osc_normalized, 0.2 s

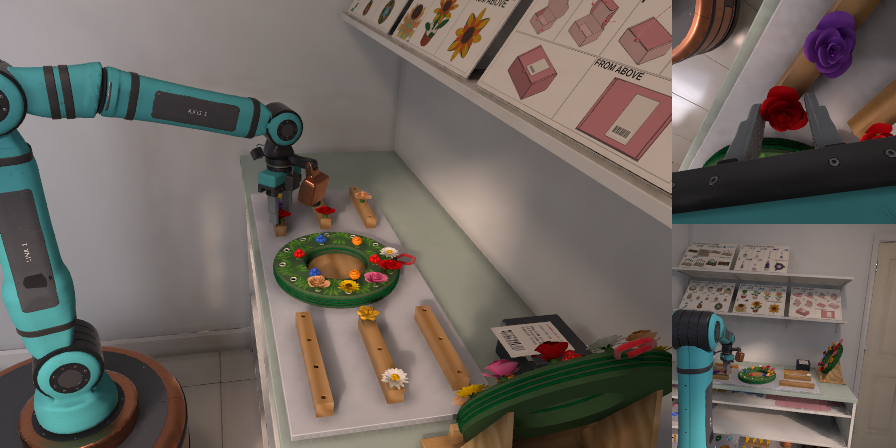R 518 229 905, 0 0 -100, 50 86 0, 42. Base. Camera 629 -953 1499, 2 89 -46, 100 0 4

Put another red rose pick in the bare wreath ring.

[0.007, -0.059, 0.170, 0.000, 0.000, 0.000, 0.35, 0.000, 0.000, 0.000]
